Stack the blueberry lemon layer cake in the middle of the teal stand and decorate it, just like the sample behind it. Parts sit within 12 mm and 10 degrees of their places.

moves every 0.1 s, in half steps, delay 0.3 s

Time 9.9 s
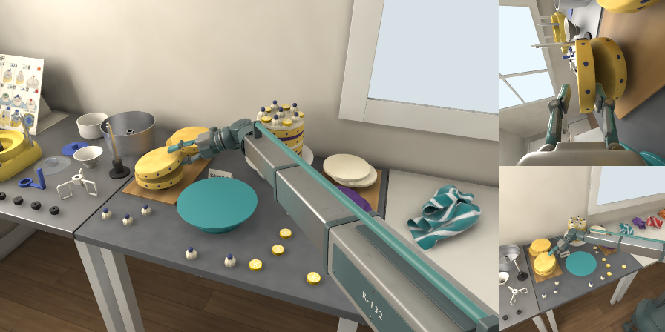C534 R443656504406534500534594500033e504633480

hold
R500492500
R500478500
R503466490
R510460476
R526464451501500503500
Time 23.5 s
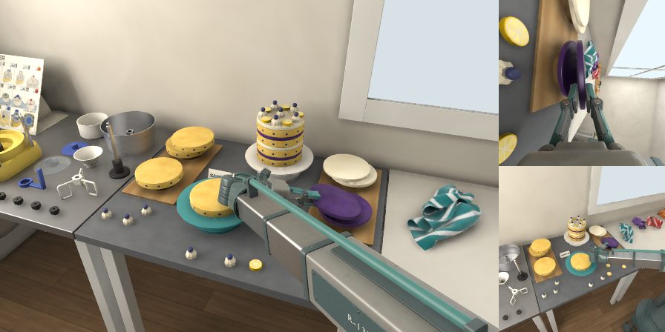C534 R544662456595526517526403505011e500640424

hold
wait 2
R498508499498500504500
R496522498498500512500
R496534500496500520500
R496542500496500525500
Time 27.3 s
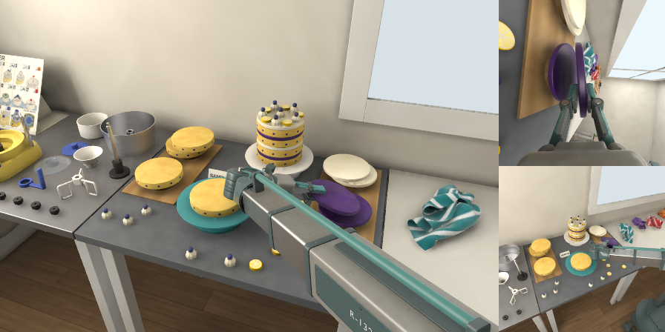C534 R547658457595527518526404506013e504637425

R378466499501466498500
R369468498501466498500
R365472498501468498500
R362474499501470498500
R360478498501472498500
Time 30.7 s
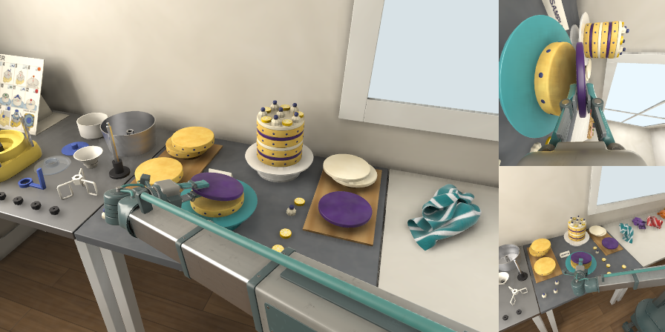C534 R468653456574526563519403517013e444633404

hold
hold
R500500500494500508500
R502500501486500518500
R503500504478500524500
R504502502472500531500
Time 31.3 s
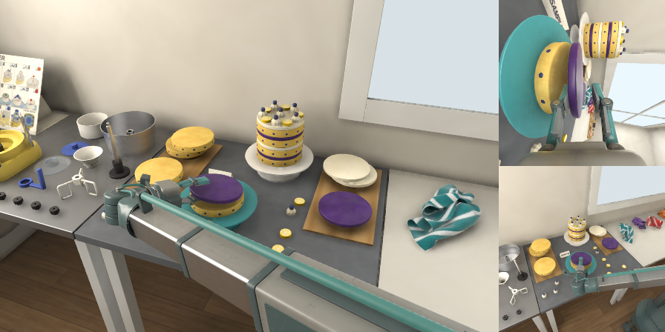C534 R468653456574526563519403517035e444633404

R503502504470500534500
R501502503470500534500
R502502501473500533500
R500502500476500528500
R492500494482500520500
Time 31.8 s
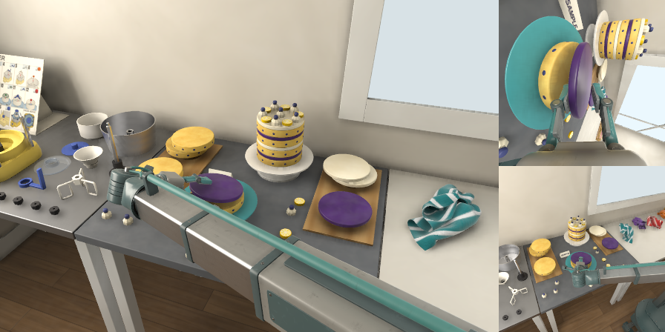C534 R469653456566549556537413532035e448623406

R484500487489500512500
R478502482
R477502479
R477502479
R476504481
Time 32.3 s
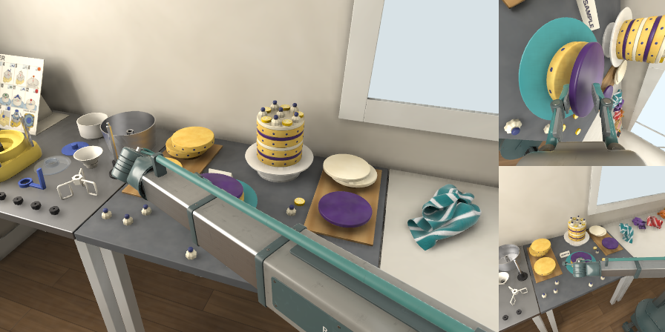C534 R467653455557566548550425543035e452614410

R479506484
R482506486
R482494483
R477482479
R472472476
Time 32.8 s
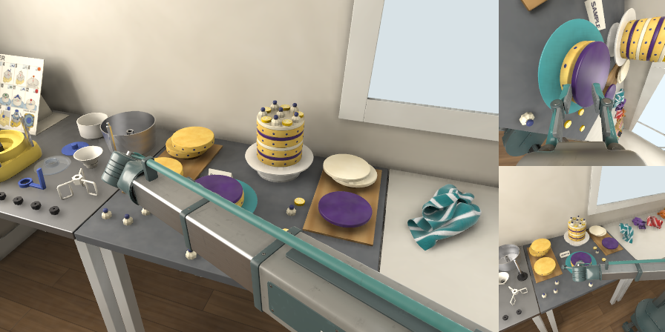C534 R463654451557567548551426543035e449614407

R474472477
R482480486
hold
hold
hold
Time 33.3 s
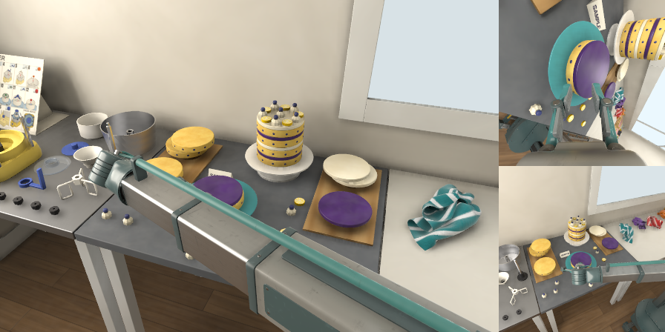C534 R458650447557567548551426544035e444611403

R500502516501506507540
R500504534500512516540
R502508556501520528540
R502510569502526535540
R502510576502528539537
R502510578502528539500
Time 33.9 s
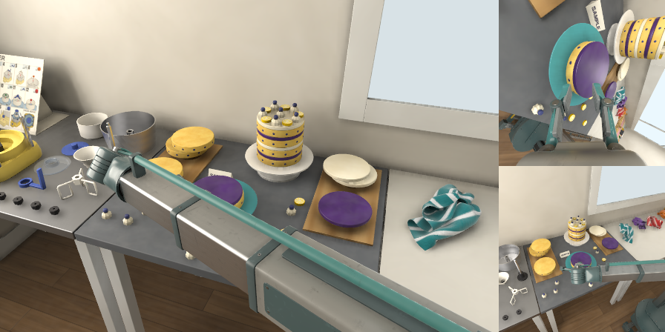C534 R457650449556569547554427542040e444609405

R502510578502528539500
R502512578502528539500
R502512576502528539500
R502510576502528539500
R502510576502528539500
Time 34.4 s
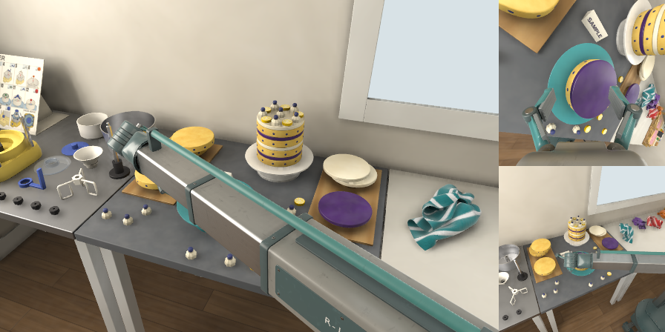C534 R458652464544581538578444528088e449605423

R502510578502528539500
R500510577502528539500
R502508576502528539500
R501508575501528541500
R502508576501528541500
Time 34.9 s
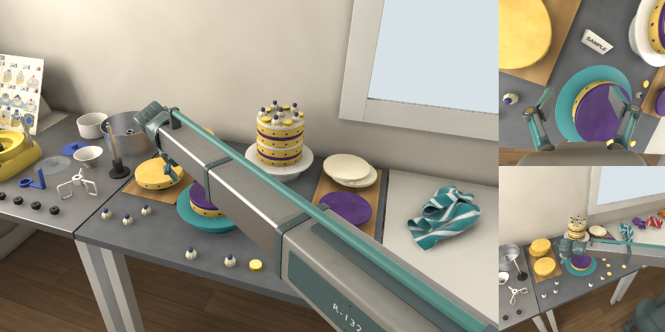C534 R458654480527591532595469510088e458602441

R502510578502528539500
R500510577502528539500
R501510575502528539500
R501508575502528539500
R502508576502528539500
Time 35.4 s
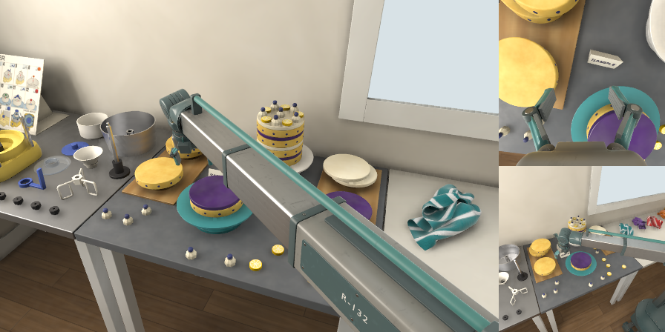C534 R458656496506595529599497489088e468602458

R502508578502528539500
R502508581502528539500
R501508580502528539500
R502510581502528539500
R502510578502528539500
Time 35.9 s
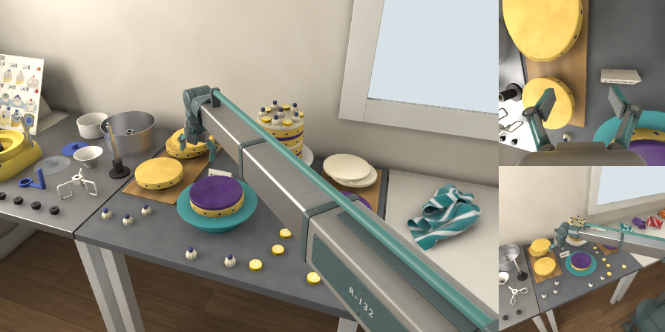C534 R459658512485594531592525470088e478604471

R502508581502528539500
R502506578502528539500
R501506571502526535500
R503506558501520528500
R501504537502512517500
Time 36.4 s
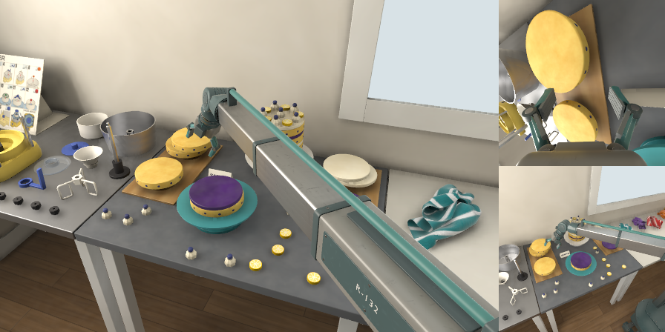C534 R459660528466587537574549453088e488610484

hold
R502500505501502503500
hold
hold
hold
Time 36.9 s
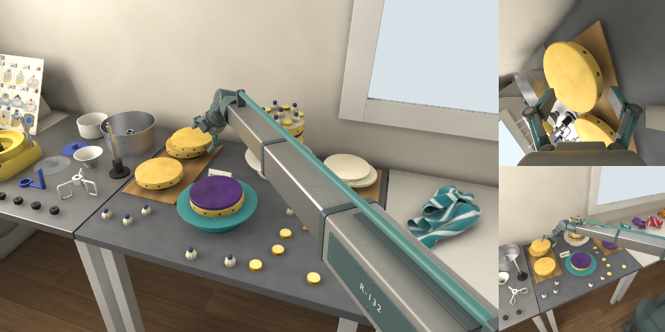C534 R459661539456579543557561445088e493614491

R494510503
R486522509
R479534514
R474538518
R477534517
R483528516
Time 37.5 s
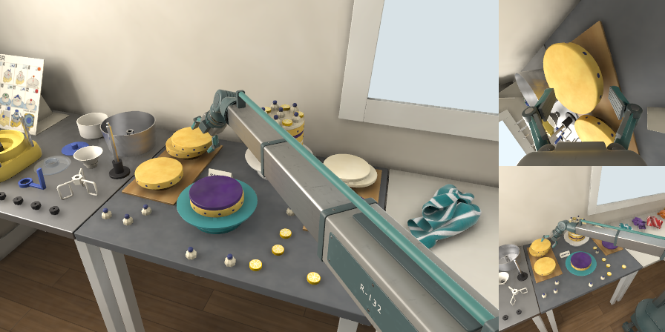C534 R459662540456579543556561445088e492615492

R488518510
R493508505
R496488503503500504500
R500472500
R500460500506500506500
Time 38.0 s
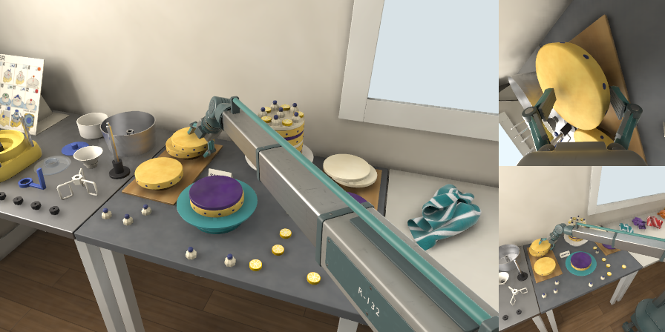C534 R455669543456579543556561445088e489621495

R501458498507500508500
R501464498515500515500
R504472497522500523500
R504476497528500528500
R505478496530500532500
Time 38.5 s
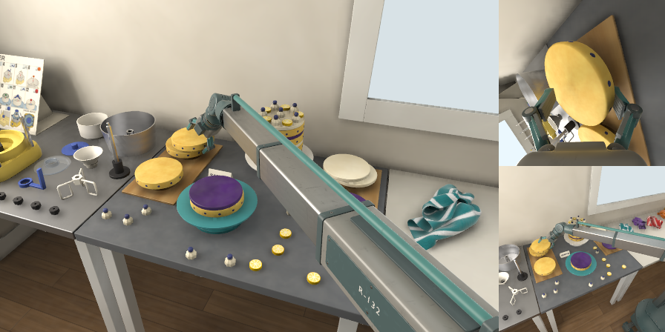C534 R454664543454577545555564446088e489618494

R505478496530500532500
R505478496530500532500
R505480496528502528500
R504486497524502524500
R504492497
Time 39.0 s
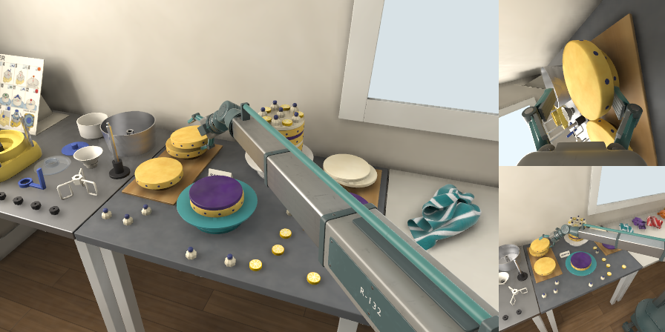C534 R455659543441557557541582460088e497623487

hold
hold
hold
hold
R500498500500500500460
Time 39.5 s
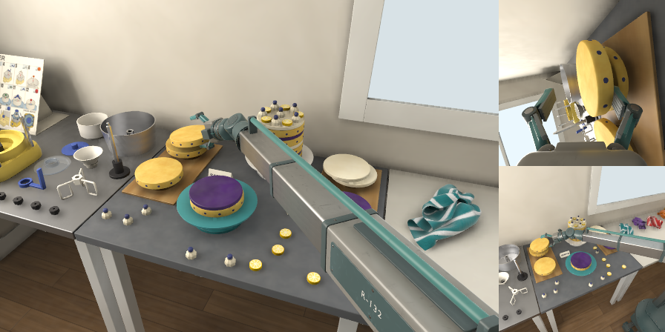C534 R456656542435539565527592472088e501630482

R500498500500500500460
R500498500500500500460
R500500500500500500460
R500500500500500500460
R500500500500500500466
hold
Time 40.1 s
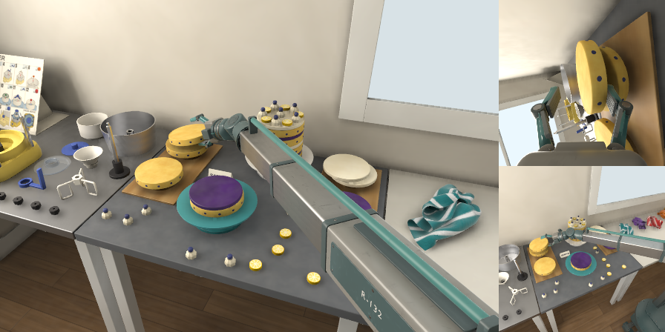C534 R456656542435539565527592473068e501630482

hold
hold
hold
R500494500
R500480500
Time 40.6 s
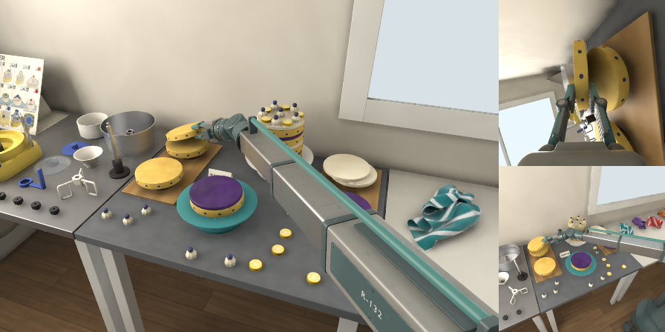C534 R456656542434538565527592473021e501630482

R504466493502500501500
R510458478503500504500
R518458453506500506500
R527460424508500506500
R536464399508500506500
R541468384506500506500
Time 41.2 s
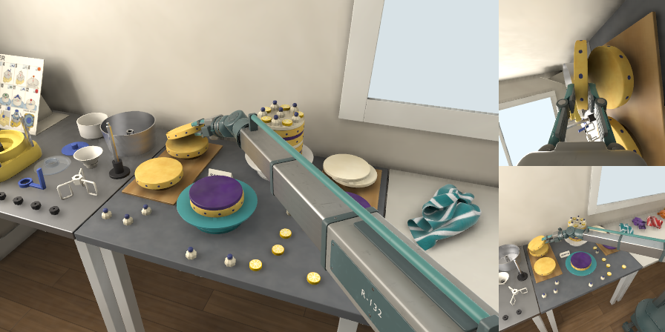C534 R456652541434538565527592473021e502627481

R544474379506500506500
R545480377506498506500
R545482377
R546484375504500505500
R544486374
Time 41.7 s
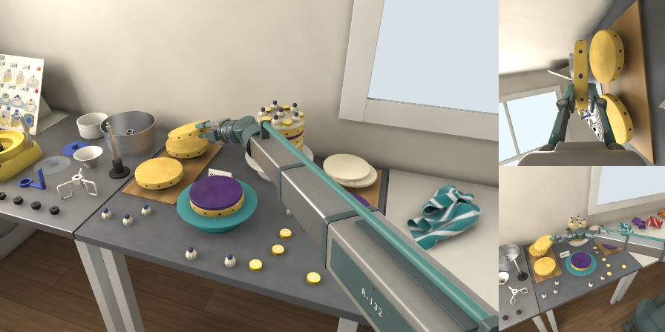C534 R463645521433533567523595477021e509623460

R544490374504500505500
R544490374
R546492375503500504500
R546494375503500504500
R546496375
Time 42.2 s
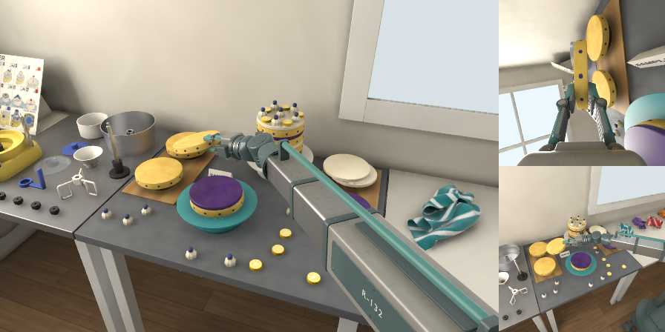C534 R472642495432529567521596480021e519621433

R544498379
R541500384
R536502399
R526504421502500501500
R518504449
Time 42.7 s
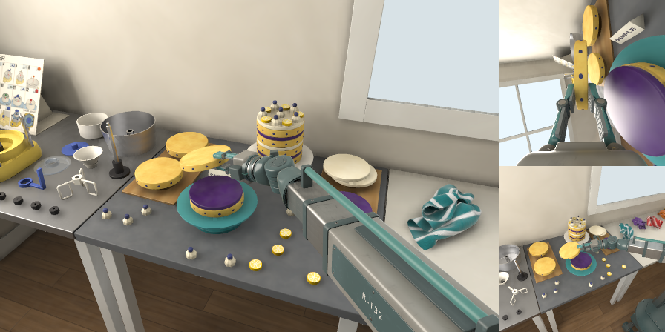C534 R482641469431527568519596481021e528621407

R510502473
hold
hold
hold
R502510496
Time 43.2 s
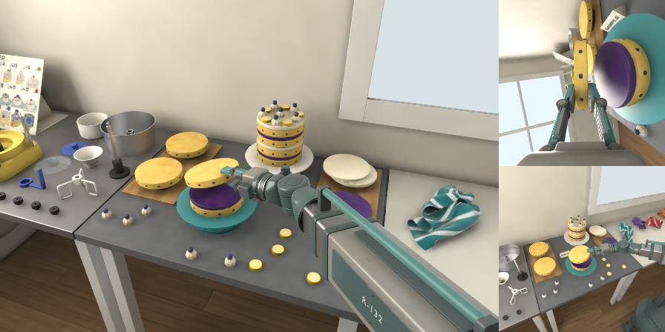C534 R487641454431526568519597482021e534621392

R506518494
R506524494
R505520496
R502518496
R504514497
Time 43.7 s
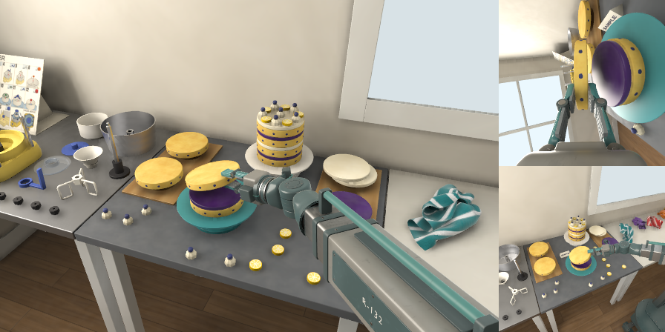C534 R488643453431526568519597482021e534622391

R504510497
hold
hold
R498500499
hold
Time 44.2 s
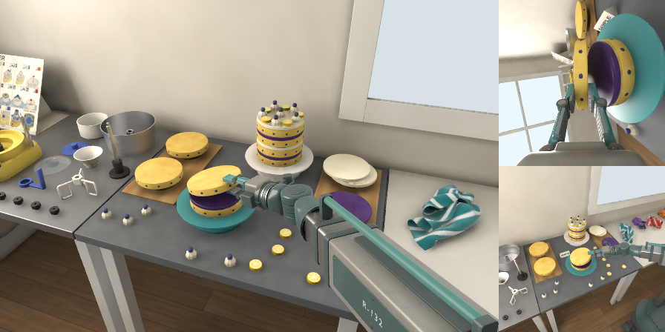C534 R488647452431526568519597482021e535626390

hold
hold
R500500500499498502526
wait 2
R500500500502500501500
hold
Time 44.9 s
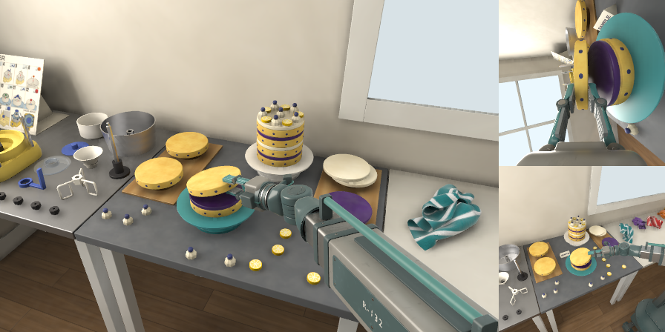C534 R488647452431526568518597482024e535626390

hold
R500500500496500495500
R497502501487500486500
R495506504478500477500
R494508506470500471500
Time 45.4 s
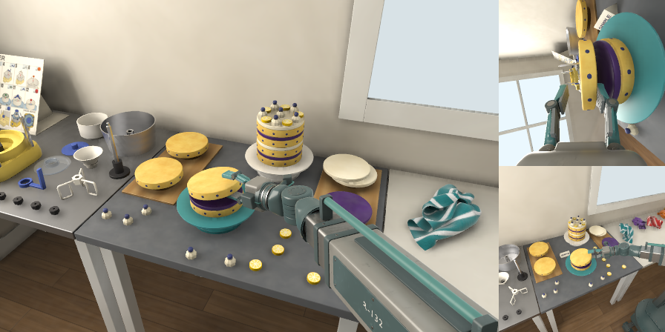C534 R488647452431525568518597482047e535626391

R496510507468500467500
R496510507466500466500
R500510504468502467500
R501508503472502472500
R509506496482502479500
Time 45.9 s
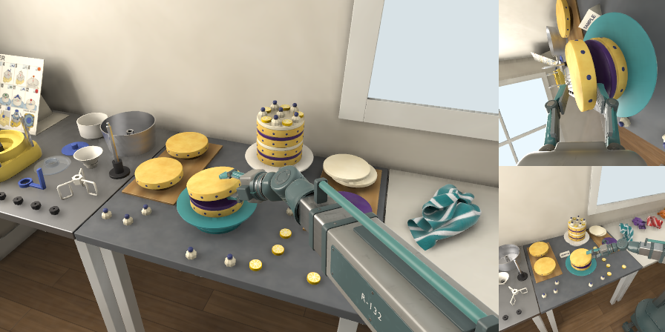C534 R487648453437548561534588466047e532618394

R516504488
R519506481496500495500
R518508483
R518504483
R520492479
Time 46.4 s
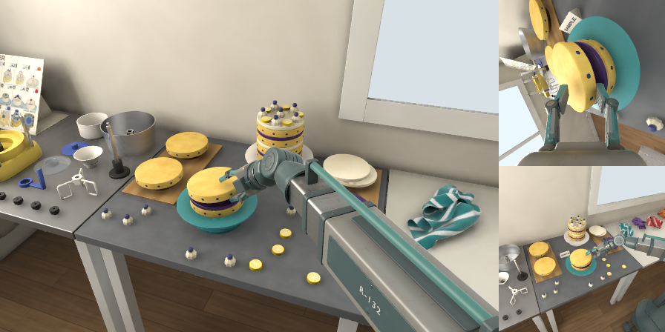C534 R488650452446566553547575454047e527610399

R525478475
R526470473
R523474478
R514484487
hold
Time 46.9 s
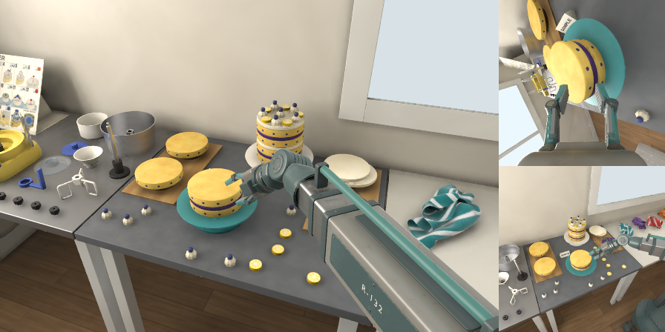C534 R493648448446566552547575453047e531609395

hold
hold
R512504511498496492513
R526508523496490482500
R543514539494484472500
R552516546494480465500
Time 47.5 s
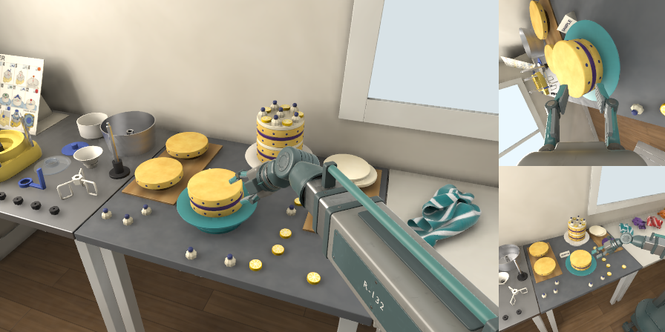C534 R495646445446566552547575453047e533606392

R560518550493478462500
R561518551492476460500
R561518551490476459500
R561518551490476459500
R561518551492478460500
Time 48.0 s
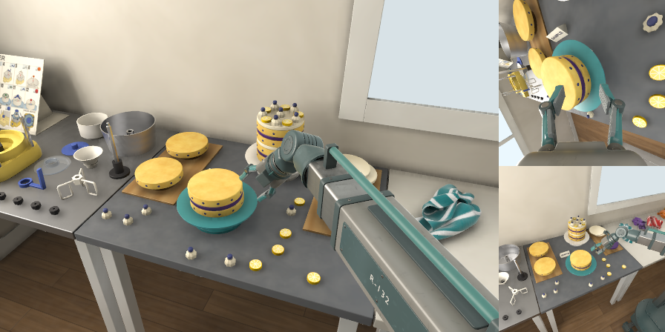C534 R504649454456579543567561458060e536603403

R561518551492476460500
R561518551492476460500
R560518553492476460500
R560518553492478460500
R559516552493478458500
